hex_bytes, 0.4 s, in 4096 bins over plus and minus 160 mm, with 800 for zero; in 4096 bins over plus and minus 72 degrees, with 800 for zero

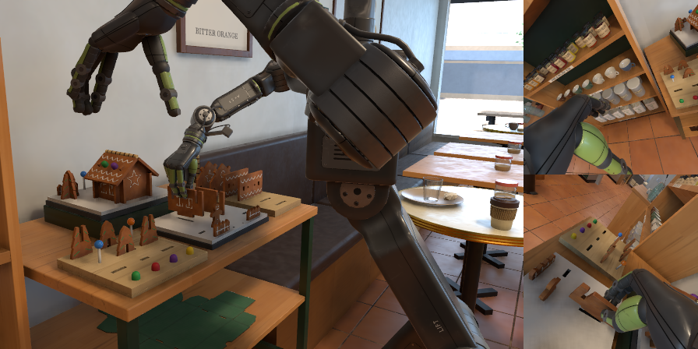R -207 333 1213, 1 100 0, -52 0 -85, 4, tips 15 36 125, 24 55 125, 6 54 126, -10 42 56, -22 42 51. L -172 49 607, 0 100 0, 98 0 -21, 96, tips 15 12 123, 21 -106 124, 4 -106 125, -13 -107 122, -28 -104 102. Base. Camera 1236, 1 22 97, 100 -2 0

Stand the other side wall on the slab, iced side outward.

7F780880C8007F8802FFF8008008008008008008008008008008008008008008008058027FE800800800000800800800800800800800800800800800800800800800800800800
